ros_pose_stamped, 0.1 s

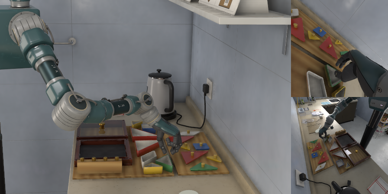R 537 -298 72, 3 -2 -100, 96 -27 3, 13, tips 15 32 124, 24 60 125, 6 61 125, -10 40 66, -21 39 59. Base. Camera -150 -1790 744, 35 90 -27, 93 -36 2
pose: {position: {x: 0.5370, y: -0.2984, z: 0.0717}, orientation: {x: 0.797, y: 0.604, z: 0.006, w: 0.014}}
gripper: {position: 0.0134}
thumb: {thumb_x: 0.0153, thumb_y: 0.0321, thumb_z: 0.1241}
index: {index_x: 0.0235, index_y: 0.0604, index_z: 0.1253}
middle: {middle_x: 0.0060, middle_y: 0.0605, middle_z: 0.1250}
ring: {ring_x: -0.0097, ring_y: 0.0398, ring_z: 0.0663}
little: {little_x: -0.0214, little_y: 0.0393, little_z: 0.0595}
base: {forward: 0.0000, left: 0.0000, turn_left: 0.000}

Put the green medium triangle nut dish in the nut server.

pose: {position: {x: 0.5379, y: -0.2979, z: 0.0600}, orientation: {x: 0.797, y: 0.604, z: 0.006, w: 0.014}}
gripper: {position: 0.0142}
thumb: {thumb_x: 0.0143, thumb_y: 0.0321, thumb_z: 0.1241}
index: {index_x: 0.0237, index_y: 0.0606, index_z: 0.1246}
middle: {middle_x: 0.0060, middle_y: 0.0609, middle_z: 0.1246}
ring: {ring_x: -0.0098, ring_y: 0.0398, ring_z: 0.0664}
little: {little_x: -0.0206, little_y: 0.0393, little_z: 0.0597}
base: {forward: 0.0001, left: 0.0000, turn_left: 0.000}
